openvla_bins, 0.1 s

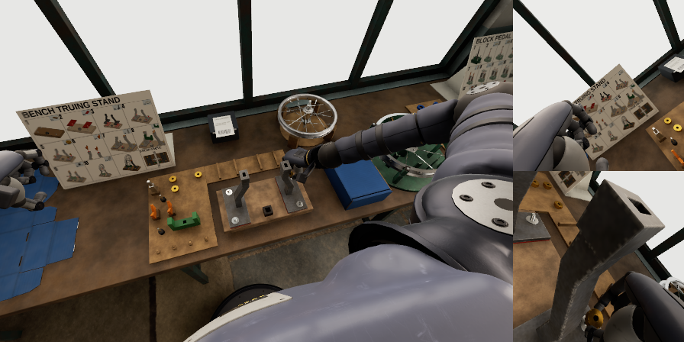R 122 10 822, 0 55 84, -71 -59 39, 11, tips 15 30 124, 15 66 125, 7 45 63, -10 43 56, -22 41 51. L -417 29 451, -4 36 93, 20 91 -35, 21, tips 17 -22 106, 17 -72 108, 6 -43 74, -10 -40 66, -21 -39 60. Base. Head -27 57. Camera 772, 0 -55 -84

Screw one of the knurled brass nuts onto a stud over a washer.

128 129 129 128 128 128 0 128 128 128 128 128 128 128 128 128 128 128 128 128 128 128 128 128 128 128 128 128 54 128 128 128 128 128 128 128 128 128 128 128 128 128 128 128 128 128 128 128 128
